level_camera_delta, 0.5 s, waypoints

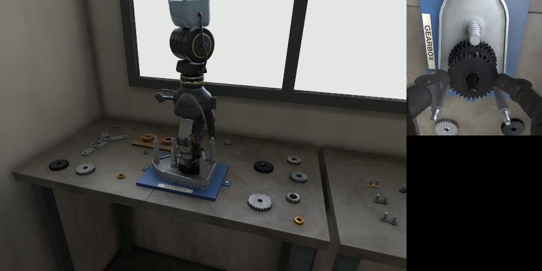R -25 360 682, 0 100 1, 30 -1 95, 56, tips 0 -43 176, 30 106 171, 0 36 177, -30 97 176. Camera 463, 0 43 90, 100 -1 0

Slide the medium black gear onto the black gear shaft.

R500521500500500500485t500522495i500501500m500469490r500500500
